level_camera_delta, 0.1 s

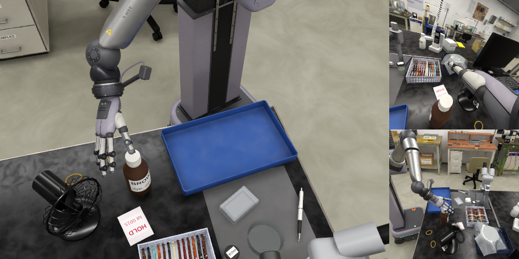R -134 693 442, 45 87 -20, -42 0 -91, 33, tips 61 72 73, 22 113 89, 4 122 92, -14 108 93. Camera 880, 1 82 58, 100 -1 0

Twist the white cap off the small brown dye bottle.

R500500499500500500543t463425532i498478514m501468513r506425470
